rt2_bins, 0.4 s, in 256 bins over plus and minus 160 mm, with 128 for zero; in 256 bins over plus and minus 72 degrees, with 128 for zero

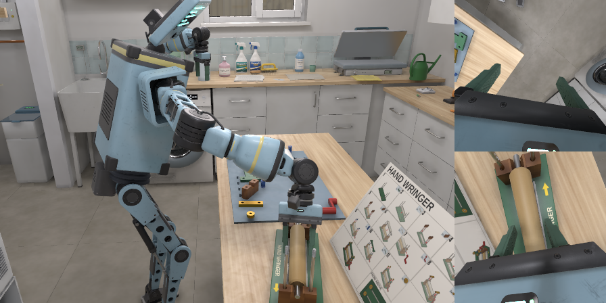R 178 -818 79, -24 -33 -91, -80 60 0, 55. L 388 304 335, 0 1 -100, 0 100 1, 110. Base. Camera -334 -1443 689, 41 83 -38, 89 -45 -1

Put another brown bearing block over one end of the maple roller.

0 143 155 180 132 124 130 134 128 128 128 128 128 128 0 128 128 128
